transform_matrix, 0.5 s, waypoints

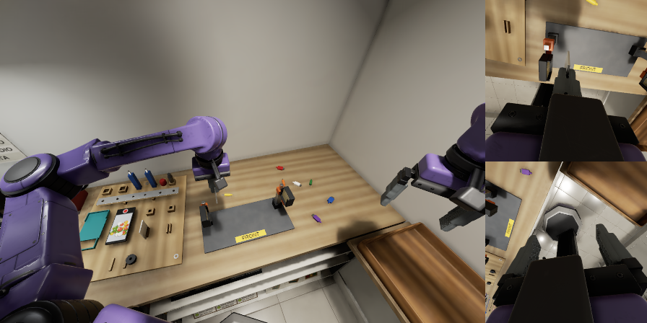R 407 -288 357, 0 0 -100, -34 -94 0, 94. L 443 184 250, 6 4 -100, 44 -90 -1, 3. Base. Camera 131 19 684, 71 17 -69, 23 -97 0
right matrix: 0.940 -0.341 0.004 0.407 -0.341 -0.940 -0.003 -0.288 0.005 0.001 -1.000 0.357; gripper: 0.094
left matrix: 0.896 0.440 0.060 0.443 0.438 -0.898 0.043 0.184 0.072 -0.012 -0.997 0.250; gripper: 0.003
base: 0.000 0.000 0.000

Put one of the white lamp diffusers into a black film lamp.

right matrix: 0.940 -0.341 0.004 0.407 -0.341 -0.940 -0.002 -0.288 0.004 0.000 -1.000 0.357
left matrix: 0.869 0.475 0.139 0.517 0.469 -0.880 0.073 -0.022 0.157 0.002 -0.988 0.248; gripper: 0.000
